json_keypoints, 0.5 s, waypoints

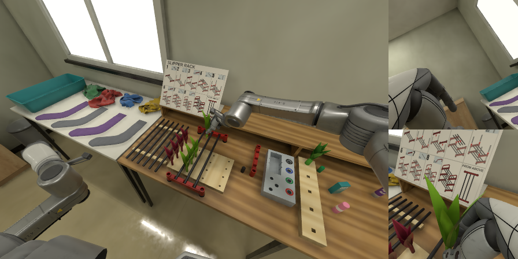R 680 71 193, -10 48 -87, 99 1 -11, 0, tips 16 38 134, 18 59 136, 7 48 68, -11 47 60. L 353 638 261, 34 64 -68, -15 -68 -72, 14, tips 15 -29 134, 17 -72 135, 7 -47 80, -11 -44 71. Base. Camera 135 21 712, 71 16 -69, 22 -98 0
{"right": {"points": [692.1, 13.5, 298.2, 669.8, 70.4, 194.4, 689.6, 70.7, 192.3], "thumb": [16.5, 38.1, 134.2], "index": [18.1, 58.9, 135.7], "middle": [6.8, 48.4, 67.8], "ring": [-10.7, 46.5, 60.3]}, "left": {"points": [312.1, 560.4, 342.7, 350.6, 626.1, 248.3, 355.8, 649.5, 273.0], "thumb": [15.0, -28.8, 133.8], "index": [16.7, -72.2, 135.2], "middle": [6.7, -46.5, 80.1], "ring": [-10.6, -43.7, 70.9]}, "base": [0.0, 0.0, 0.000]}

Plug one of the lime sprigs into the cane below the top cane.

{"right": {"points": [664.4, -25.1, 401.2, 623.4, 38.3, 307.5, 642.6, 39.4, 301.9], "thumb": [17.2, 48.4, 130.6], "index": [19.2, 48.4, 131.7], "middle": [6.7, 47.9, 68.0], "ring": [-10.7, 46.4, 60.3]}, "left": {"points": [312.0, 560.1, 342.8, 350.4, 626.0, 248.6, 355.6, 649.2, 273.1], "thumb": [15.2, -28.7, 133.8], "index": [17.0, -72.0, 135.3], "middle": [6.6, -46.7, 80.3], "ring": [-10.6, -43.0, 70.5]}}
